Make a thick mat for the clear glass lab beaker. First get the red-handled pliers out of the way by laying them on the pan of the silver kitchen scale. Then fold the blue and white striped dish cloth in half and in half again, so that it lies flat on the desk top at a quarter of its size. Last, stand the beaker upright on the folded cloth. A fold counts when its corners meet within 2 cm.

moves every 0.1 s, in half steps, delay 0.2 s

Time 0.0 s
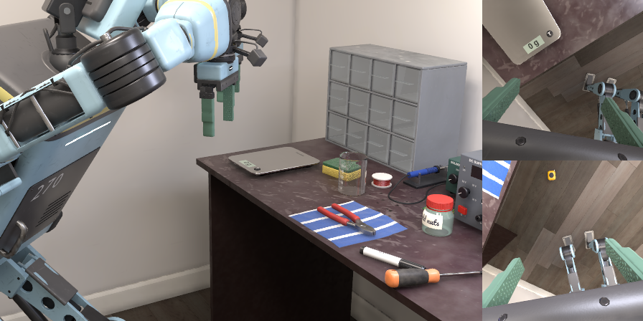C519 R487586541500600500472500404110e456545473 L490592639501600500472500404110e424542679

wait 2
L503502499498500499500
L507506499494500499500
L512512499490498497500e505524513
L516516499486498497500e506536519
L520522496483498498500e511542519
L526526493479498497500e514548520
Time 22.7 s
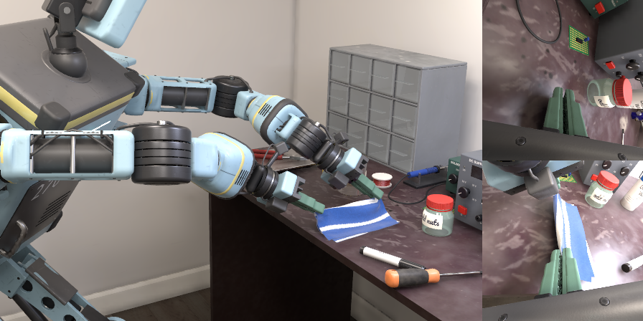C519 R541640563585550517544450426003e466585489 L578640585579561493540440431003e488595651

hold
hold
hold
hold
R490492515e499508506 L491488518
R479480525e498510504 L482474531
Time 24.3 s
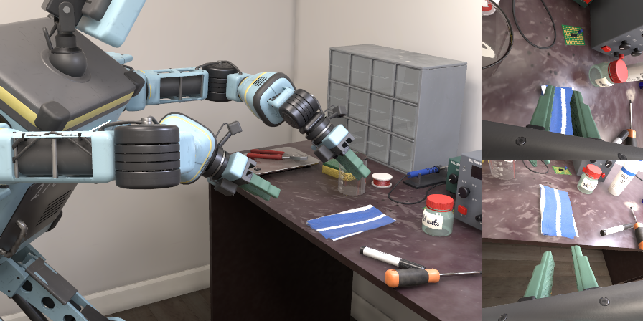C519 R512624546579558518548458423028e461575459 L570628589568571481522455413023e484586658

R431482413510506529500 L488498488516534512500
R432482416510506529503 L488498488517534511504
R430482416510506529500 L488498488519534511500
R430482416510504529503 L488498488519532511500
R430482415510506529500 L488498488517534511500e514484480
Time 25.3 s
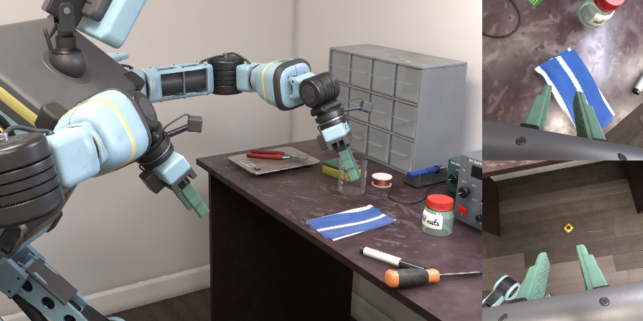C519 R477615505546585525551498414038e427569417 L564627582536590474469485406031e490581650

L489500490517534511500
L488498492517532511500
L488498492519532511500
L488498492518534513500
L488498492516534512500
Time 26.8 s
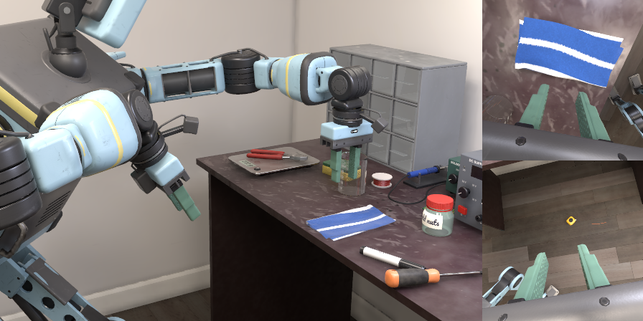C519 R475614503543587526551500414041e426569416 L556625577500600500414500449038e499575628

L514548471
L520568463
L521574461500502500500
L513568473
L505554489
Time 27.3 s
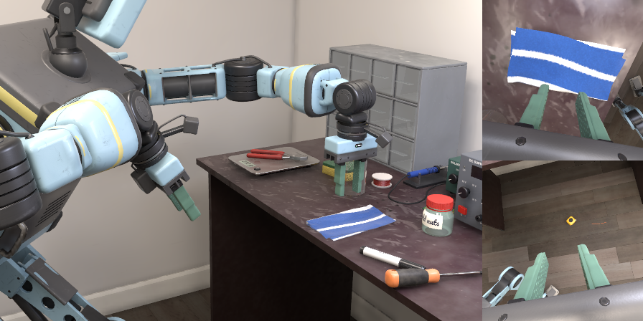C519 R475614503543587526551500414041e426569416 L560636571500600500413500450038e501582619

L502540501
L500530500
L500516500
hold
hold
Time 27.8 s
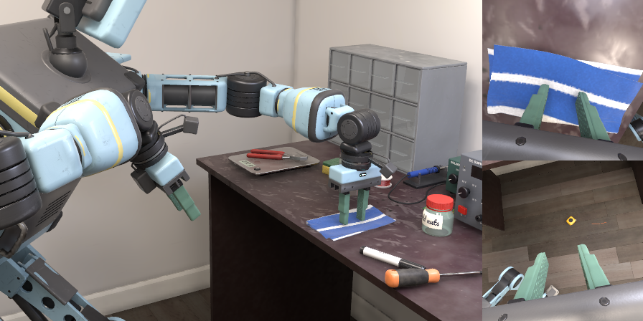C519 R475614503543587526551500414041e426569416 L561648568500600500413500451038e501587617

L500504500500500500490
L500504500500500500490e500494500
L500504500500500500490
L500504500500500500490
L499504502500500500490
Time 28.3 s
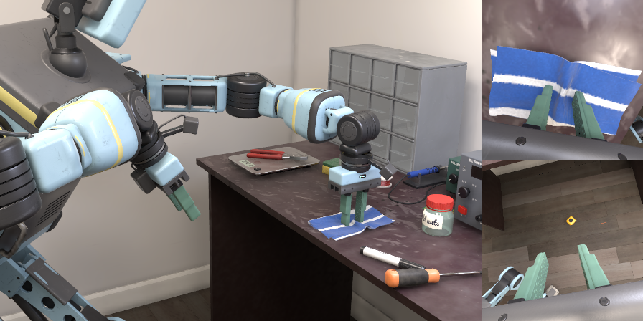C519 R475614503543587526551500414041e426569416 L561648568500600500413500451024e501586617

L499504502500500500491
L499504502501500503493
hold
L500504500500500500500
hold
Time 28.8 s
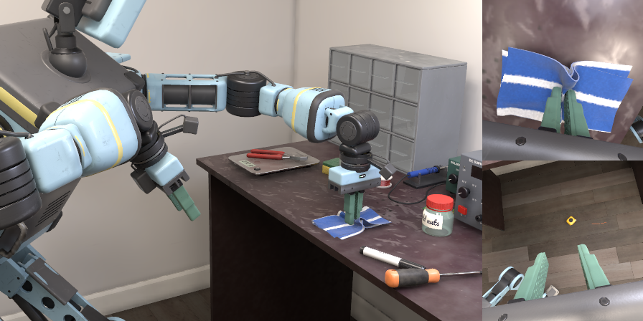C519 R475614503543587526551500414041e426569416 L561648568500600500413500451007e501586616

hold
hold
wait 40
L505480504504500497500
L512456508506500492500
L520438510506500487500
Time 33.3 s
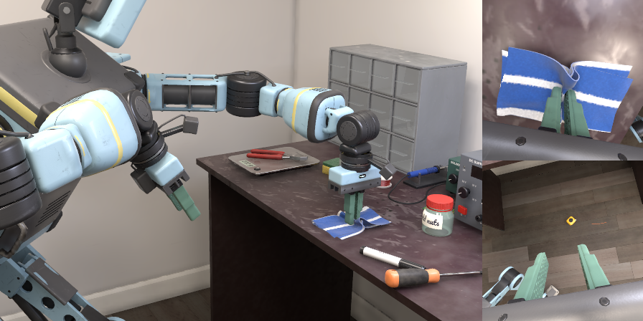C519 R475614503543587526551500414041e426569416 L561648568500600500413500451007e501585617

L522438513508500484500
L524448514513500478500
L528460516516500472500
L531466515518500469500e496470509
L531468518518500469500
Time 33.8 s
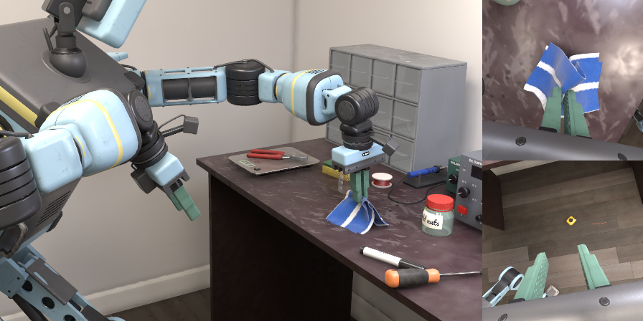C519 R475614503543587526551500414041e426569416 L566634572516598509414518452006e501578619

L526474515515500474500
L517482511510500480500
L509490504505500489500
hold
hold
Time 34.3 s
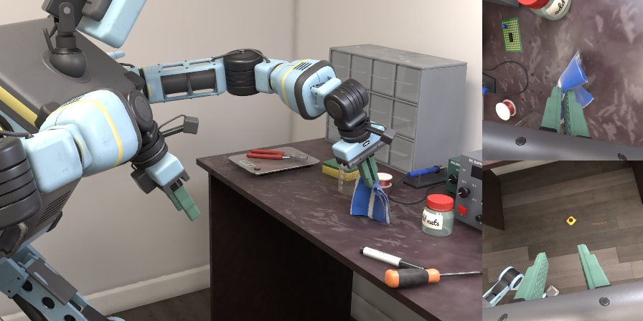C519 R475614503543587526551500414041e426569416 L573627575538590521422544455006e500573620

hold
hold
hold
hold
hold
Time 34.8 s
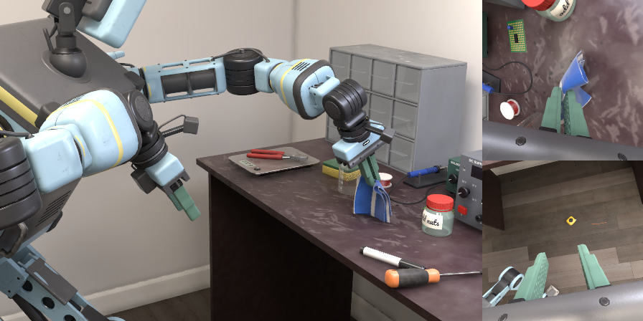C519 R475614503543587526551500414041e426569416 L573626575538590522422544456006e500573620

hold
hold
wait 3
L490508493504500493500
L478514487510500485500
L465516481513500478500
